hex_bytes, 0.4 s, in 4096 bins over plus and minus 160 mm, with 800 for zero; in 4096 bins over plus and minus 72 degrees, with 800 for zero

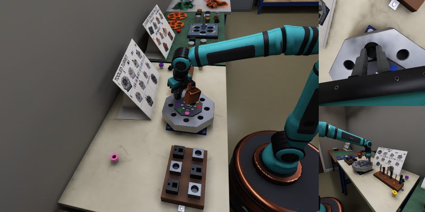R 47 667 776, -8 99 13, 85 0 53, 18. Camera 1573, -5 69 72, 100 7 0

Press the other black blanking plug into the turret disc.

8007F67D7800800800B6B
